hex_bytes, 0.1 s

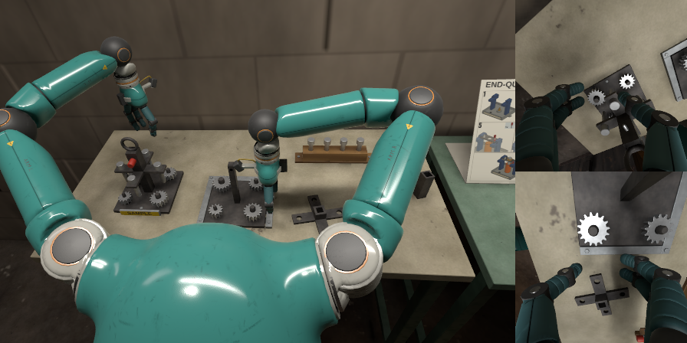R -12 643 561, 1 100 1, 5 -1 100, 54, tips 0 -36 145, 12 35 146, -12 35 146. L -375 555 785, 0 100 0, 77 0 -64, 48, tips 0 33 145, 12 -32 147, -12 -32 147. Base. Camera 1571, -5 70 72, 100 7 0

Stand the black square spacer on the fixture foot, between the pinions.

6EA8317CF7F68077E29168008008008008008008008008008008008008008008009C7800800800800800800800800800800800800
